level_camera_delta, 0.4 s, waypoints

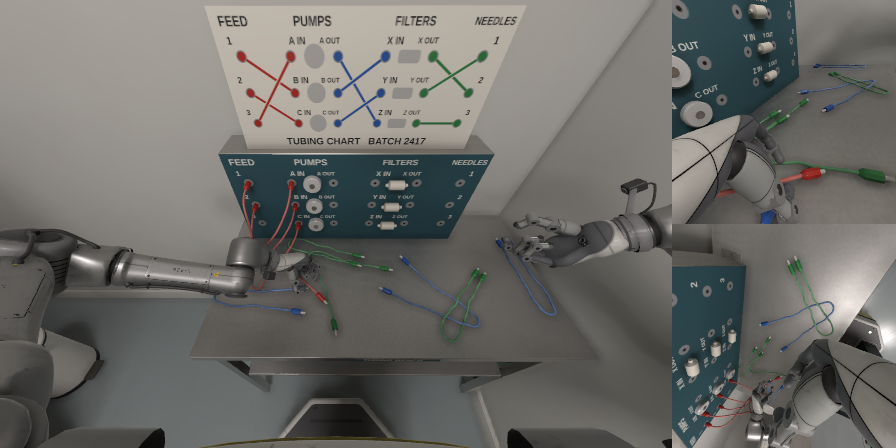R 359 345 308, -95 0 30, 0 100 -1, 17, tips 16 28 122, 17 74 123, 7 47 80, -11 43 71. L -82 639 349, 32 90 -29, -67 0 -74, 17, tips 16 -28 122, 17 -74 123, 7 -47 80, -11 -44 71. Base. Head 0 46. Camera 685, 0 72 69, 100 0 0

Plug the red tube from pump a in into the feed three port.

R500500500500500500501t500500500i500500500m500500500r500500500 L524508481500498499501t500500500i500500500m500500500r500500500 B500500500
